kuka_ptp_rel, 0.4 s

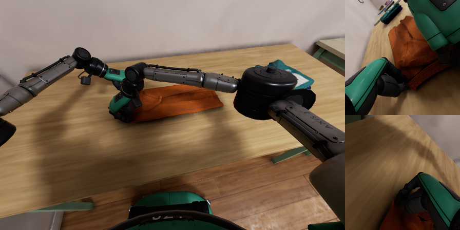R joints 84 5 -91 73 95 -57 -37, 454 159 18, 1 -9 -100, -15 98 -9, 0, tips 15 37 124, 22 51 126, 8 52 126, -13 47 121, -27 49 109. L joints 75 37 -70 58 112 -67 -73, 607 172 19, 1 -10 -99, -15 98 -10, 0, tips 14 -39 125, 22 -51 126, 4 -51 126, -13 -47 122, -28 -49 109. Torso joints 221. Base. Camera 144 -5 461, 59 -5 -81, -7 -100 1

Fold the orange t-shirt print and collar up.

R: PTP_REL {A1 1.39, A2 2.49, A3 1.94, A4 3.14, A5 1.00, A6 -1.33, A7 0.64}
L: PTP_REL {A1 3.86, A2 0.81, A3 -3.09, A4 2.81, A5 0.31, A6 -0.17, A7 4.04}
